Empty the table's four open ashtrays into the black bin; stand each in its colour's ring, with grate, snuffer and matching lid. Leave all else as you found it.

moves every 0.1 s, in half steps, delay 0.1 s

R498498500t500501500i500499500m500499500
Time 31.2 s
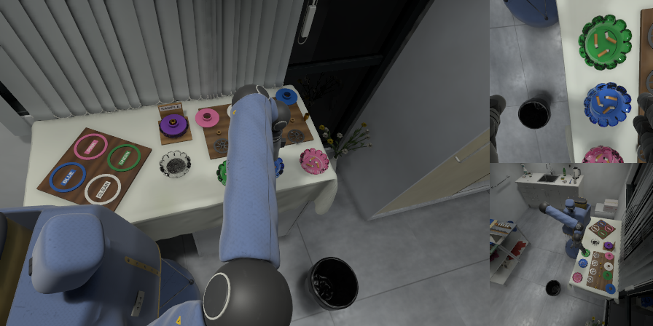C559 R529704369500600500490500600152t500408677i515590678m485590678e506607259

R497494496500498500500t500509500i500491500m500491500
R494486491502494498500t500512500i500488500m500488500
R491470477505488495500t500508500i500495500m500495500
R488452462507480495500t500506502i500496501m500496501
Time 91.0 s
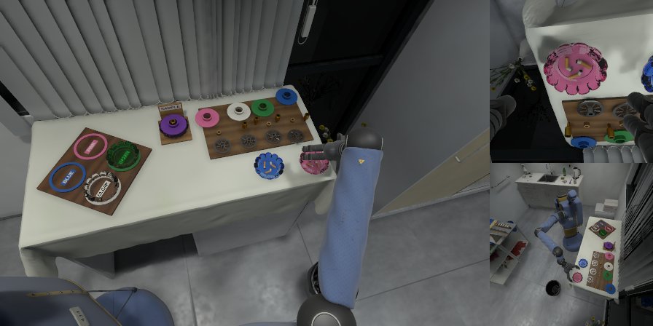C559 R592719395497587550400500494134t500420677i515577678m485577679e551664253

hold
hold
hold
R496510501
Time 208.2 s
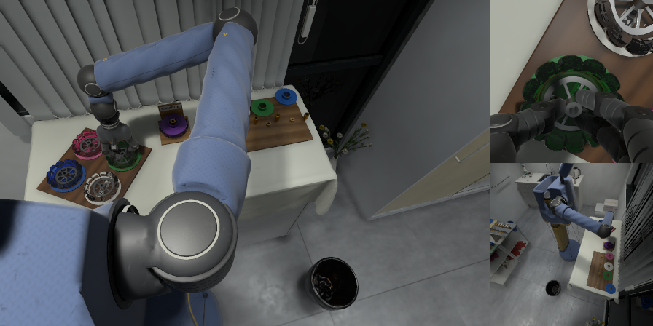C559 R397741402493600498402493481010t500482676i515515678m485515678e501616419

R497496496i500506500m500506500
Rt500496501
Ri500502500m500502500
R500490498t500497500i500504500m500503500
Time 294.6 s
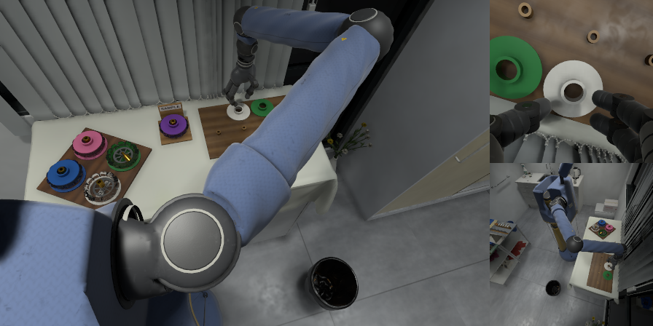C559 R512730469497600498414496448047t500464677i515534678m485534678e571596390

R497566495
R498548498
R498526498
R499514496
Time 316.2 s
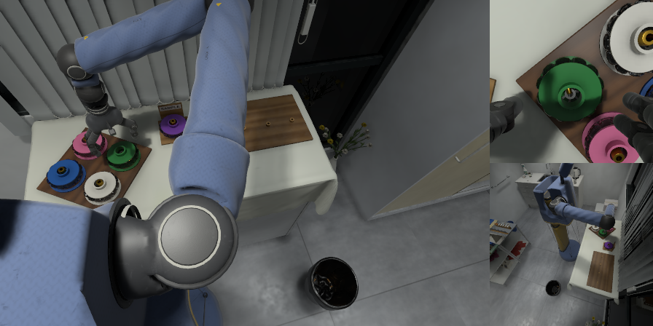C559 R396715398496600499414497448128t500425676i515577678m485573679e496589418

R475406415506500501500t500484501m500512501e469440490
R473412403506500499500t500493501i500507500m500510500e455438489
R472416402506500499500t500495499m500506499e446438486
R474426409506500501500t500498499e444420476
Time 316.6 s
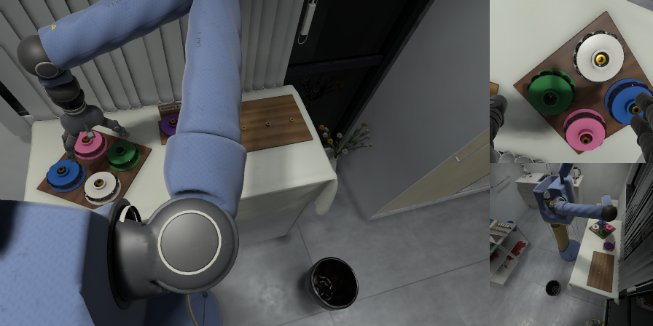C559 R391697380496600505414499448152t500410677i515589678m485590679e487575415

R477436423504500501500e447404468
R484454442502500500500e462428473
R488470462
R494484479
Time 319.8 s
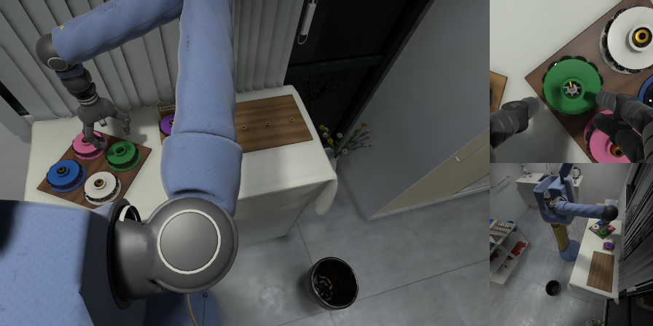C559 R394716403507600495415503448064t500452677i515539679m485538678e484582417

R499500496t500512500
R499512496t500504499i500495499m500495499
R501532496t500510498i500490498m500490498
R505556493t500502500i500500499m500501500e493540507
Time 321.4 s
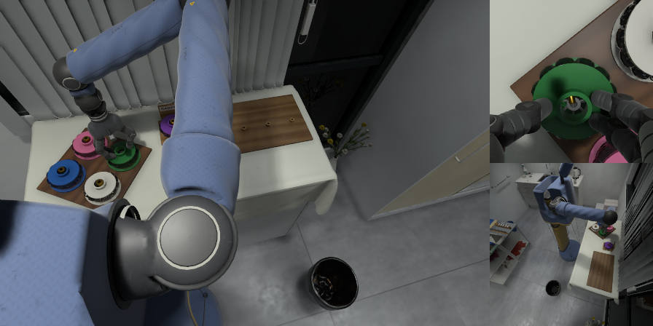C559 R396734402507600496415504448041t500468677i515531678m485531678e482594419

Rt500505500i500495500m500495500
Rt500505500i500495500m500495500
Rt500501500i500499500m500499500
Rt500504499i500497499m500497499
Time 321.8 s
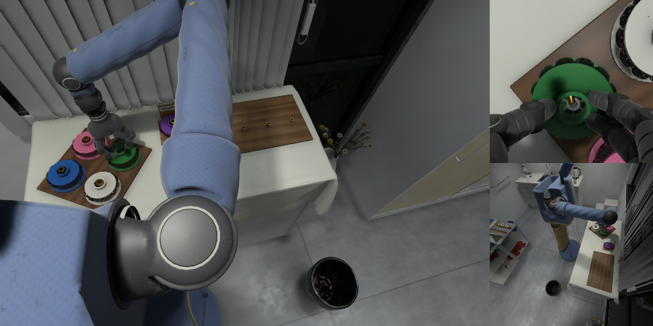C559 R396734402507600496415504448036t500470677i515528678m485529679e482594419

Rt500508497i500495498m500494498
Rt500510497i500493498m500492498
Ri500493498m500492498
Rt500510497i500492498
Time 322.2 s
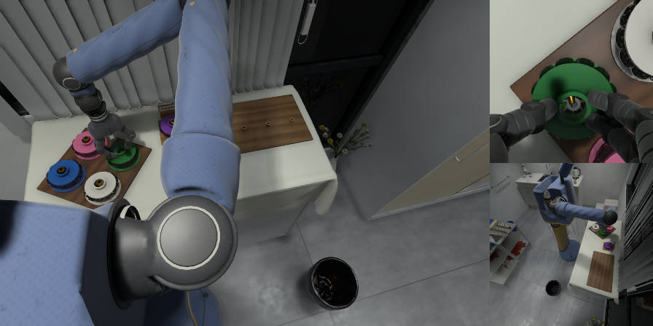C559 R396734402507600496414504448034t500472676i515528678m485528678e482594419

Rm500492498
hold
hold
hold
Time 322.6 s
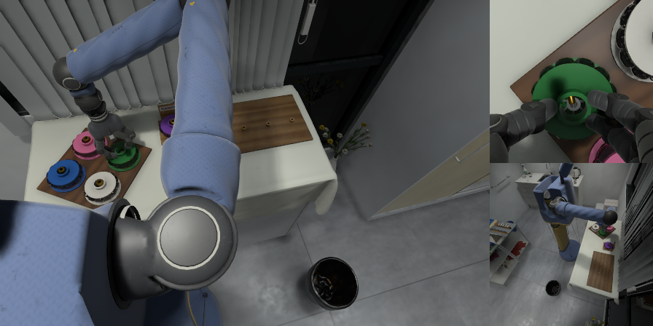C559 R396734402507600496415504448034t500472676i515528678m485528678e482594419

hold
hold
hold
R500498500
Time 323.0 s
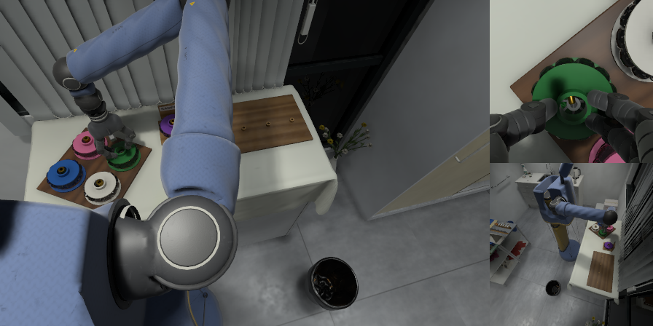C559 R396734402507600496415504448034t500472676i515528678m485528678e482594419

hold
hold
hold
R497486496
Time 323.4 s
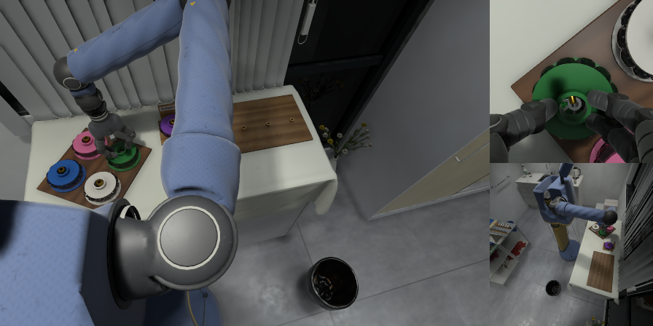C559 R397734402507600496414504448034t500472676i515528678m485528678e483594419

R497472496
R500446498
R505428497e523450493
R520432496
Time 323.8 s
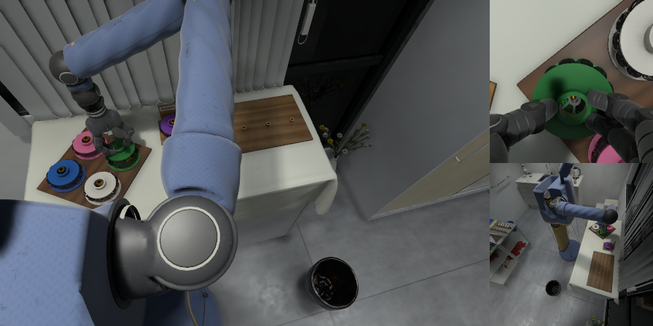C559 R397724402507600496415503448034t500472676i515528678m485528678e485587418

R542454496500500502500
R571486496501500504500
R597512495501500504500e605508493
R617526491501500504500e626516489
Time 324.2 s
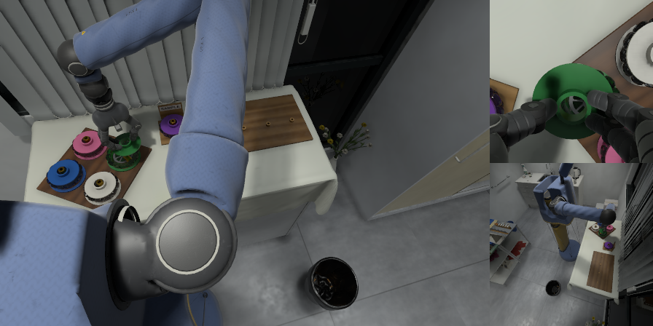C559 R411720401504600497414502448034t500472676i515528678m485528678e501584416

R624530490501500506500e639520481
R628530489501500506500e645524471
R624530490501500506500e646526463
R609526493501500504500e631524462
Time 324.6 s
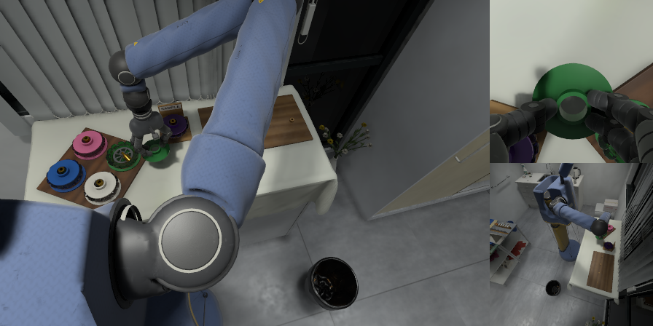C559 R437727400499600497415498448034t500472676i515528678m485528678e531588411

R590522492501500504500e609520462
R560514494
R536508495
R514502497
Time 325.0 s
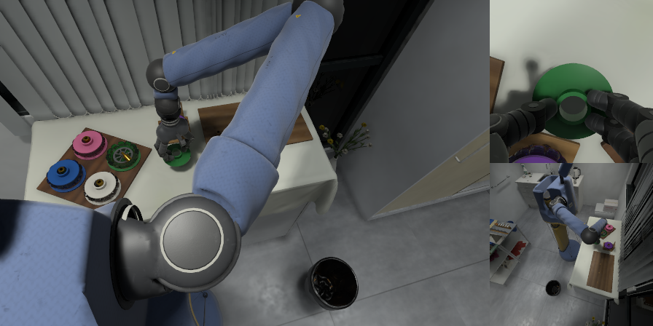C559 R452731399497600498415496448034t500472676i515528678m485528678e547591405

hold
hold
R498496498
hold
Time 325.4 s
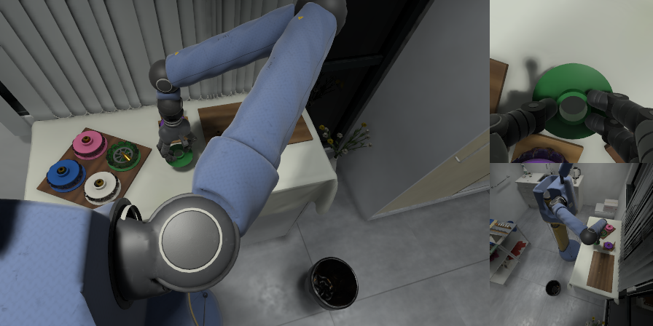C559 R453731399497600498415497448034t500472676i515528678m485528678e548591404

hold
hold
R498496498
hold
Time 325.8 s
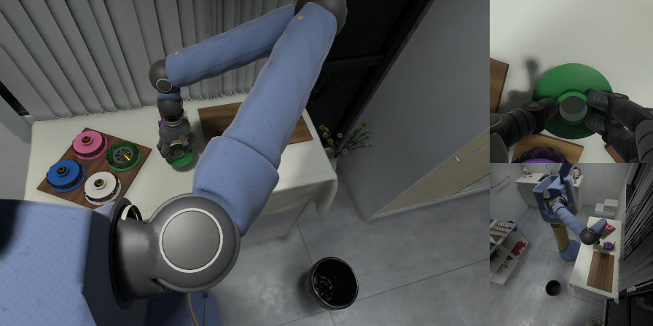C559 R453731399497600498415497448034t500472676i515528678m485528678e547591404

hold
hold
R497510496
R495524495
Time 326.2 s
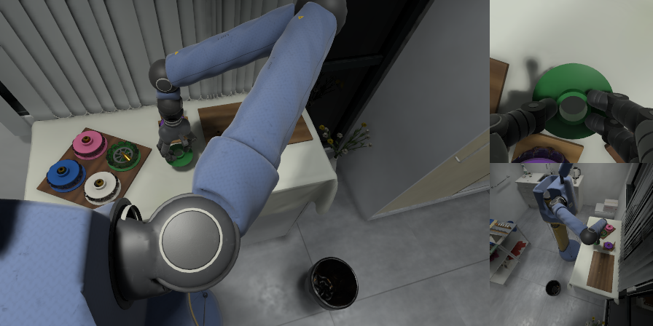C559 R453731399497600498415497448034t500472676i515528678m485528678e547592405

R495544495500500502500
R495554495e497544505
R499550494e495536505
R497532496502500500500
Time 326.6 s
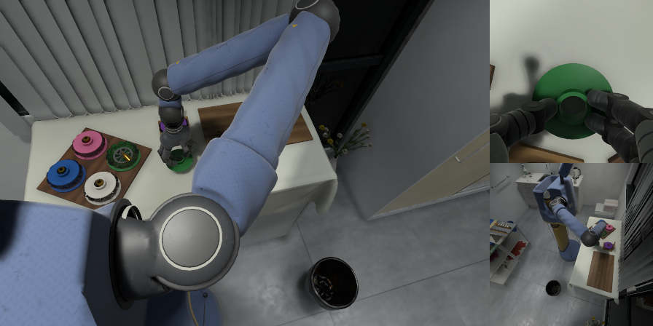C559 R452742398497600498415496448034t500472676i515528678m485528678e545599406

R497516496
R499512496
hold
hold
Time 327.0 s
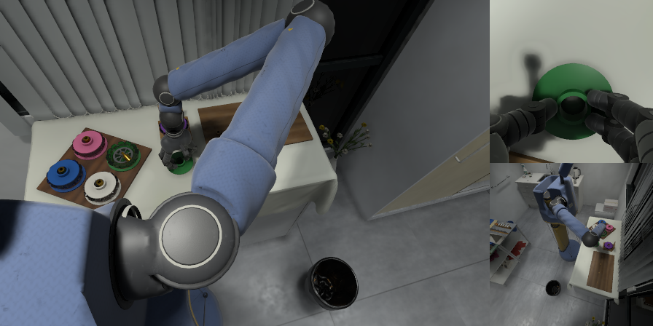C559 R452745398497600498415497448034t500472676i515528678m485528678e545601407

hold
hold
Rt500508498
Rt500504499i500497499m500496499
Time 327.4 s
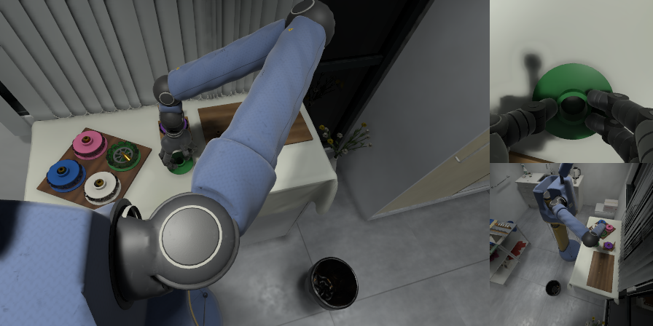C559 R452745398497600498415497448034t500472676i515528678m485528678e545601407

R497496496t500499500i500501500m500501500
Rt500498500i500502500m500502500
Rt500497500i500503500m500503500
Rt500496500i500504500m500504500
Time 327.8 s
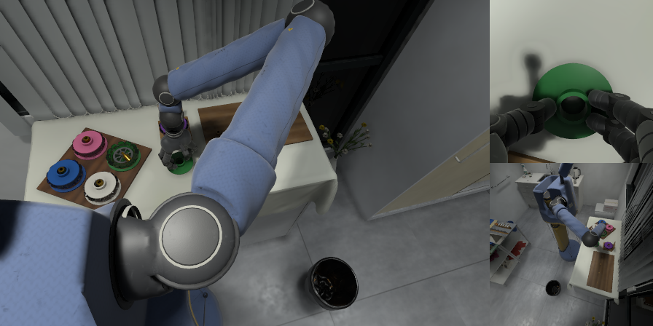C559 R452745398497600498415497448038t500470676i515530678m485530678e545601407

Rt500495500i500505500m500505500
Ri500503500
R500488498t500497500i500502500m500502500
R500474498
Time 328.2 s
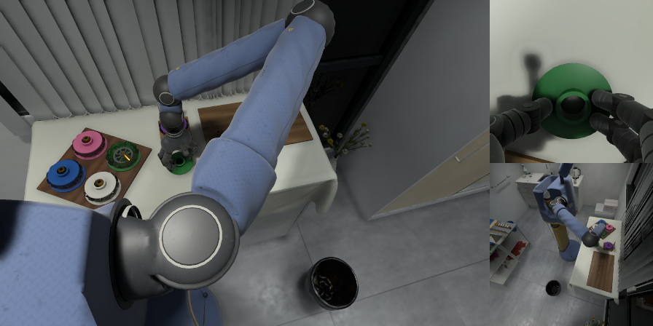C559 R452744398497600498415497448047t500465676i515534678m485535678e545601407

R496448499
R491422498e508448488
R471414498500498500500e489442496
R446426496500494498500e457452511
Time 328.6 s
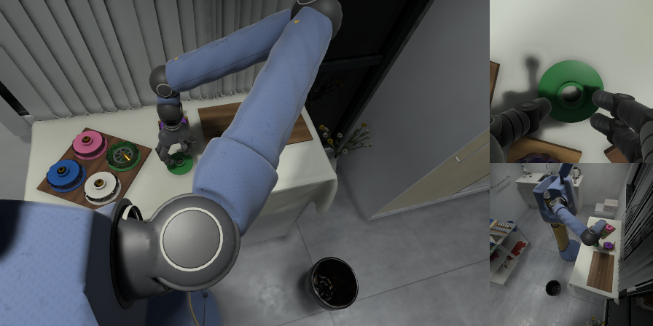C559 R450731398497600499415496448048t500464676i515534678m485535678e545591405

R410448498500492498500e416466529
R379468498501488496500e382478542
R361476497502486498500e357486541
R358478494502486498500e358488532
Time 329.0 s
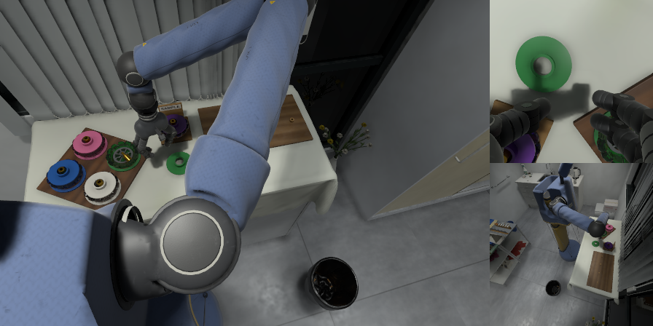C559 R427723398499600499419498441048t500464676i515534678m485535678e521585413

R371478495502488500500e378490522
R391480495502490500500e399494514
R422484495502492500500
R450490496
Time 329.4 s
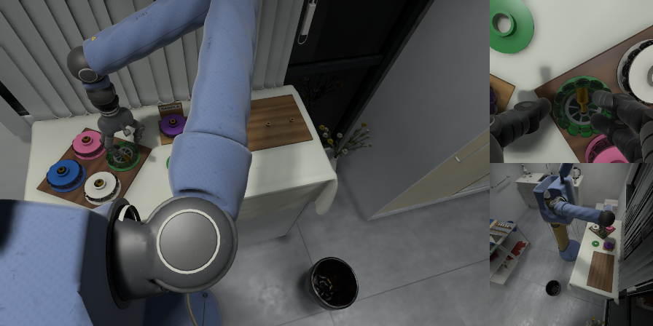C559 R404719398500600500424500435048t500464676i515534678m485535678e497583417

R473494497500498500500
R489498498
hold
hold
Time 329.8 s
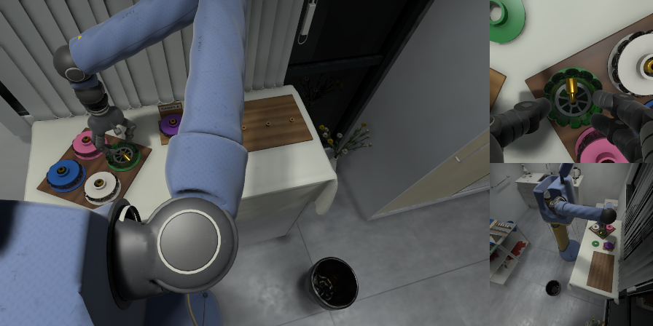C559 R401719398500600500425500434048t500464676i515534678m485535678e494583417

hold
R498508500499498506500t500505500i500494500m500494500
R498522502496496511500t500508500i500492500m500492500
R501544504493496516500t500507499i500495499m500494499
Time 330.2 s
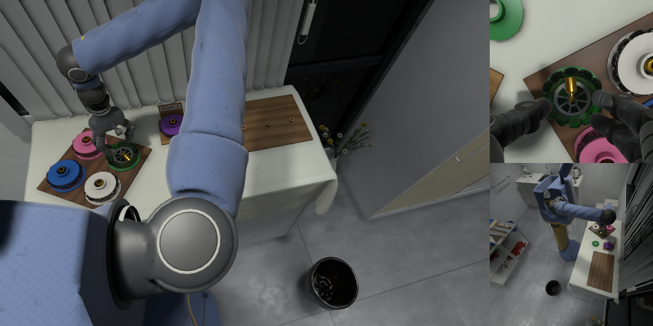C559 R401721398497600498426496433040t500468676i515531678m485531678e498586417

R497558507491494516500t500502500i500498500m500497500e554564506
R499554504494496511500t500504500i500495500m500495500e533554504
R498538498i500496500e517536503
R497520496500500502500i500496500m500495500e506520501
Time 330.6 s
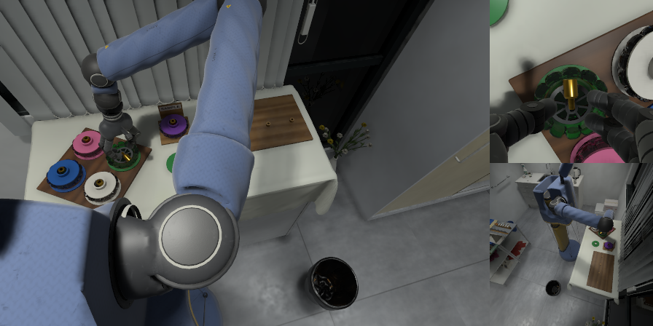C559 R401732399489599494428488432030t500473676i515526678m485525678e504596418

Rt500505499i500496499m500495499
Rt500514495i500489497m500489496
R499498496t500503499i500498499m500497499
Rt500506499i500495499m500495499
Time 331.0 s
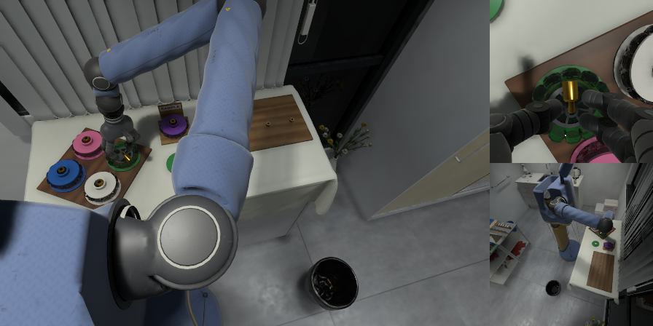C559 R401733399488599494428487432012t500483673i515518676m485517676e504596418

R498498498t500493503i500505502m500506502
R498500498
R498508498
R499518496
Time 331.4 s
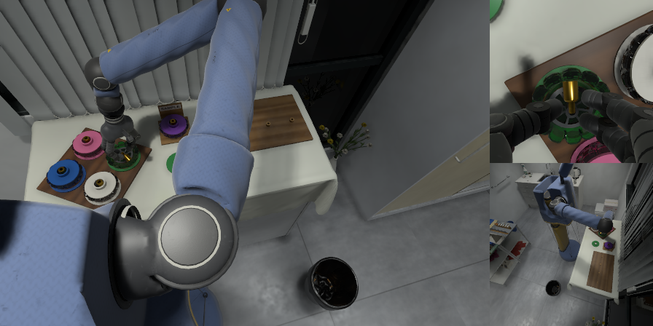C559 R401734399488599494428487432023t500477676i515522678m485522678e504597418

R499520496
R499518496
R498514498
R498508498
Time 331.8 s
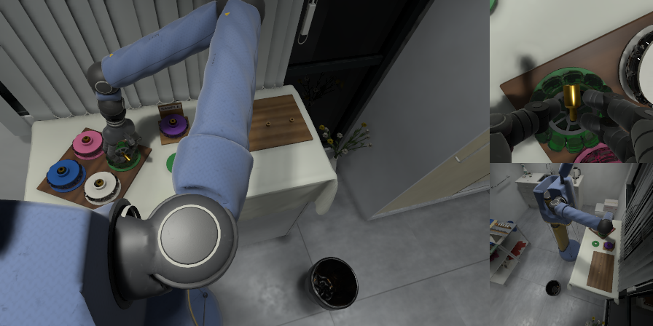C559 R401738399488599494428487432024t500476676i515523678m485523678e503601419

hold
hold
R500498498
hold
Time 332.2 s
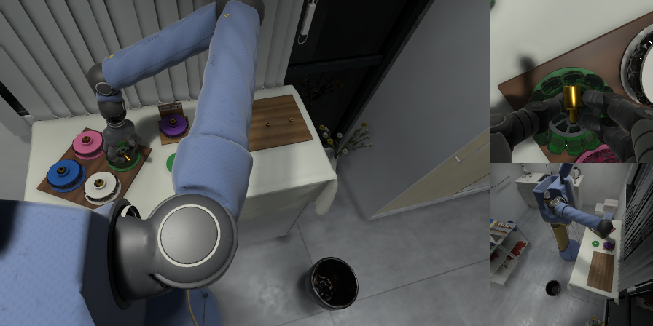C559 R400738399488599494428487432024t500476676i515523678m485523678e503601419

Rt500499501
R502500498
Rt500498501
hold
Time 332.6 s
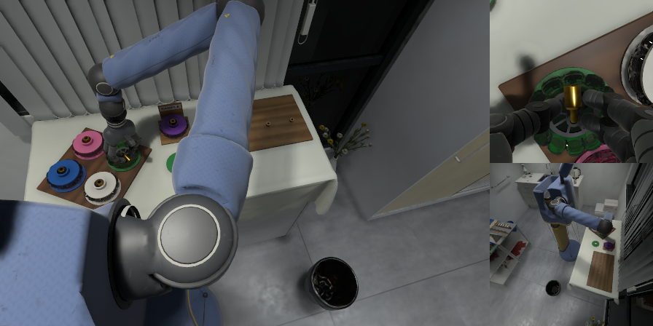C559 R401739399488599494428487432023t500478676i515523678m485523678e504601419

hold
R499498496t500496501
Rt500504500i500495500m500496500
hold
